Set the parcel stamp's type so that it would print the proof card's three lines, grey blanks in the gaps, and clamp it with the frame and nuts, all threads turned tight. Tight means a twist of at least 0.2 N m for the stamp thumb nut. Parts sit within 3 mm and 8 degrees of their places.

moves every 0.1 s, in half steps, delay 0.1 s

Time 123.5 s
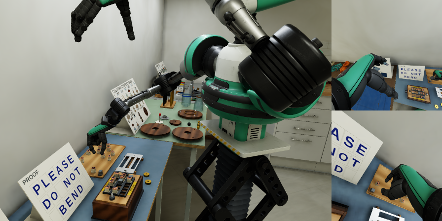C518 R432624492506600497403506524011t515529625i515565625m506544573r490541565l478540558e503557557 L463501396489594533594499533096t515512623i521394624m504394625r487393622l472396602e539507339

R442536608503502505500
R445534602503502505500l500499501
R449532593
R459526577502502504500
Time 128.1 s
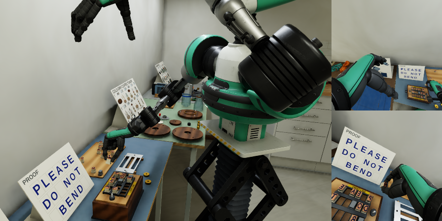C518 R455615459479596483404482522003t516535624i516560626m507545563r490543556l478542551e508573545 L463501396490594533594499533096t515512623i521394624m504394625r487393622l472396602e539507340

R547506425494498508500e510540442
R538510443495498506500
R523512467
R511514486
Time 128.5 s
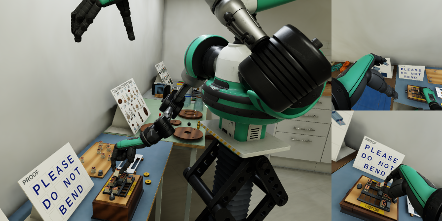C518 R466616441473594478405478521003t516535624i516560626m507545563r490543556l478542551e511583531 L463501396490594533594499533096t515512623i521394624m504394625r487393622l472396602e539507340

R502510497
R500506500
R500502500
hold
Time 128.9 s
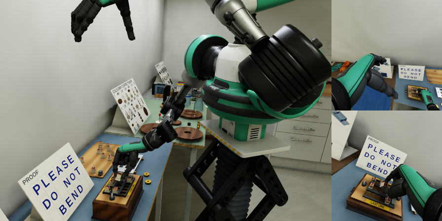C518 R466618441473594478405478521003t516535624i516560626m507545563r490543556l478542551e512583531 L463501396489594533594499533096t515512623i521394624m504394625r487393622l472396602e539507340

hold
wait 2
R500508500498502499500
R501516498498504499500
R502520497498504499500
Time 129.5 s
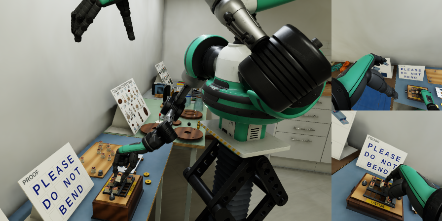C518 R466620440474594478405478522003t516535624i516560626m507545563r490543556l478542551e512584530 L463501396489594533594499533096t515512623i521394624m504394625r487393622l472396602e539507340

R502518497
R500514500
R499510502
R503506502
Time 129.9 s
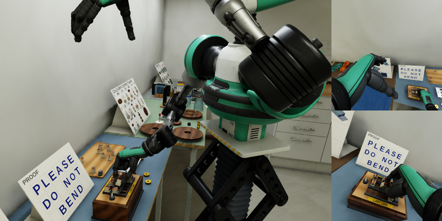C518 R466623440474594478405479523003t516535624i516560626m507545563r490543556l478542551e513585530 L463501396489594533594499533096t515512623i521394624m504394625r487393622l472396602e539507340

R506502505
R502500501511502493500
R495500493521502483500
R493504489523500477500
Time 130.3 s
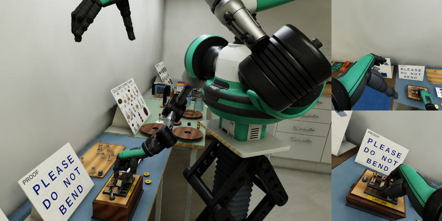C518 R467624440479597485404483523003t516535624i516560626m507545563r490543556l478542551e512585527 L463501396489594533594499533096t515512623i521394624m504394625r487393622l472396602e539507340

R492504491521500481500
R495504493514500488500e482500471
R498504496509500495500
hold
